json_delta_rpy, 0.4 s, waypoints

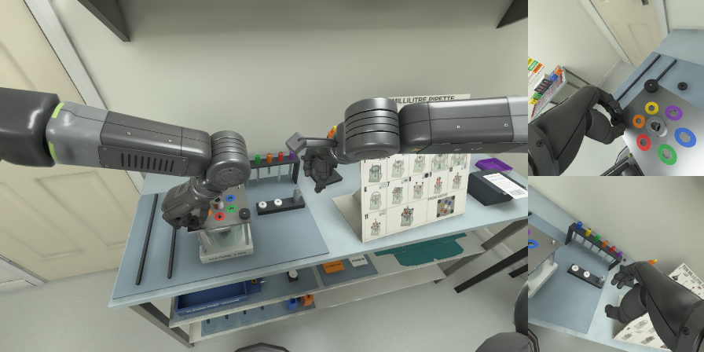R 415 -219 1053, 0 0 -100, 100 -9 0, 40, tips 15 19 124, 24 74 125, 7 74 125, -10 40 66, -21 39 60. L 402 76 997, 0 0 -100, -26 -97 0, 18, tips 15 -29 124, 24 -61 125, 6 -63 125, -10 -43 56, -22 -41 51. Base. Head -13 41. Camera 89 -20 1403, 71 -16 -68, -22 -98 1

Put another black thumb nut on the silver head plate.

{"right": {"position": {"x": -0.3, "y": 0.3, "z": 0.3}, "thumb": {"thumb_x": 0.1, "thumb_y": -0.3, "thumb_z": 0.0}, "index": {"index_x": 0.0, "index_y": 0.1, "index_z": 0.0}, "middle": {"middle_x": 0.0, "middle_y": 0.1, "middle_z": 0.0}, "ring": {"ring_x": -0.1, "ring_y": -0.1, "ring_z": -0.2}, "little": {"little_x": 0.3, "little_y": 0.0, "little_z": 0.1}}, "left": {"position": {"x": -1.8, "y": -2.0, "z": -2.0}, "rotation": {"roll": -0.5, "pitch": 0.5, "yaw": -40.9}, "grip": 0.03, "thumb": {"thumb_x": 1.3, "thumb_y": -14.9, "thumb_z": -4.7}, "index": {"index_x": -0.9, "index_y": 5.5, "index_z": -1.7}, "middle": {"middle_x": -0.2, "middle_y": 8.6, "middle_z": -3.6}, "ring": {"ring_x": 0.2, "ring_y": 0.1, "ring_z": -0.1}, "little": {"little_x": 0.7, "little_y": 0.8, "little_z": 0.5}}, "base": {"forward": -0.2, "left": 0.0, "turn_left": 0.0}, "head": {"pan": 0.1, "tilt": 0.0}}
